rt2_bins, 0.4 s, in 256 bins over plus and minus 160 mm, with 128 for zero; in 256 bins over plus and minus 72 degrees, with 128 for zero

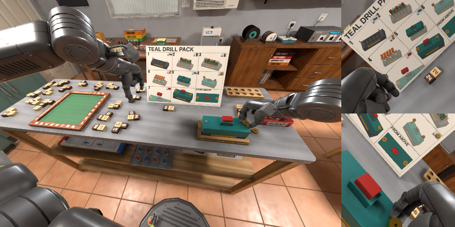R 490 -158 57, -1 0 -100, 89 45 0, 17, tips 15 30 124, 24 61 125, 7 62 126, -10 41 57, -22 41 52. L 420 262 171, 0 0 -100, -100 0 0, 39, tips 15 -9 124, 15 -84 125, 7 -43 74, -10 -40 66, -22 -39 60. Base. Head 18 40. Camera 133 27 419, 64 24 -73, 31 -95 -4

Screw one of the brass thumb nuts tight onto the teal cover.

0 128 128 128 127 128 59 250 128 128 128 128 128 128 128 127 128 128 129 127 128 129 127 128 128 128 128 128 128 151 128 128 128 128 128 128 128 128 128 128 128 128 128 128 128 128 128 128 128 128
